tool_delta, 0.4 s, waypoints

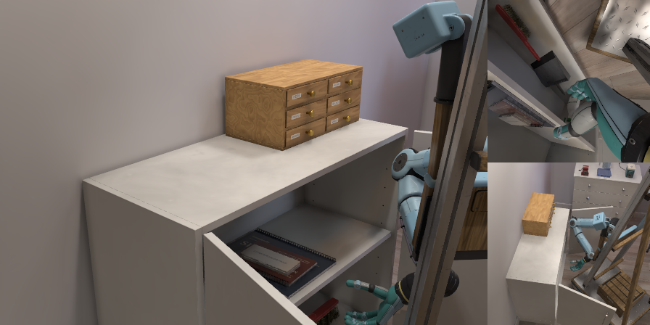R 278 820 1187, -93 5 36, 4 100 -2, 80, tips 15 -1 125, 21 94 126, 4 94 125, -12 95 122, -28 96 107. Camera 1270, 0 35 94, 100 0 0

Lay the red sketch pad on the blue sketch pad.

done
